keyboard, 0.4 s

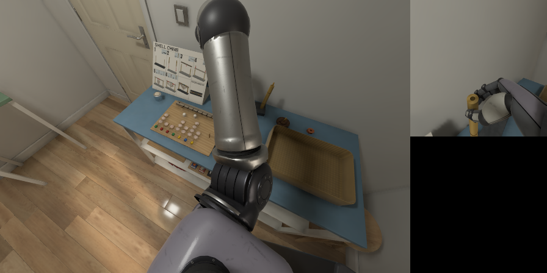R 91 317 704, -3 64 77, 100 0 4, 16, tips 12 22 105, 20 51 106, 5 52 105, -8 34 52. Base. Head -55 58. Camera 1492, 0 85 53, 100 0 0

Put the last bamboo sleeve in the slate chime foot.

> f8 x15
